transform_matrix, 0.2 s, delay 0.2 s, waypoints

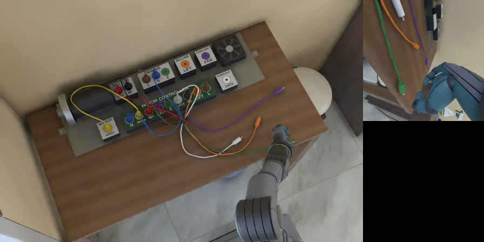R 373 -212 53, -9 -64 -77, 99 -15 0, 10, tips 14 23 91, 15 56 92, 5 36 62. Base. Camera 90 265 1424, 32 -13 -94, -41 -91 -1
matrix: 0.119 0.989 -0.093 0.373 0.757 -0.151 -0.635 -0.212 -0.642 0.005 -0.767 0.053; gripper: 0.010; thumb: 0.014 0.023 0.091; index: 0.015 0.056 0.092; middle: 0.005 0.036 0.062
base: 0.000 0.000 0.000

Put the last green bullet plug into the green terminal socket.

matrix: 0.118 0.989 -0.094 0.372 0.758 -0.151 -0.635 -0.218 -0.642 0.004 -0.767 0.029; gripper: 0.011; index: 0.014 0.056 0.091
base: 0.000 -0.001 0.000
